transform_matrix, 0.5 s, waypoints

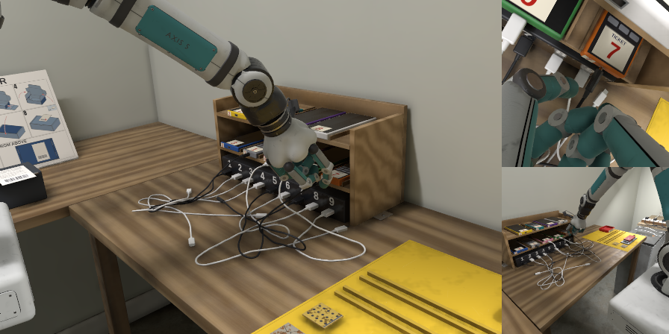R 693 -67 95, 51 3 -86, -19 -97 -14, 23, tips 0 -24 146, -21 7 90, 12 17 146, 13 3 114, 9 -8 115. Base. Camera 165 -793 459, 45 83 -34, 86 -50 -7
matrix: 0.837 -0.188 0.515 0.693 -0.236 -0.971 0.027 -0.067 0.495 -0.144 -0.857 0.095; gripper: 0.023; thumb: 0.000 -0.024 0.146; index: -0.021 0.007 0.090; middle: 0.012 0.017 0.146; ring: 0.013 0.003 0.114; little: 0.009 -0.008 0.115
base: 0.000 0.000 0.000

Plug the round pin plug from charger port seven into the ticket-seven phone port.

matrix: 0.841 -0.172 0.513 0.700 -0.225 -0.973 0.043 -0.064 0.492 -0.152 -0.857 0.088; gripper: 0.024; thumb: 0.000 -0.023 0.146; index: -0.020 0.006 0.093; ring: 0.010 -0.012 0.101; little: 0.015 0.005 0.099
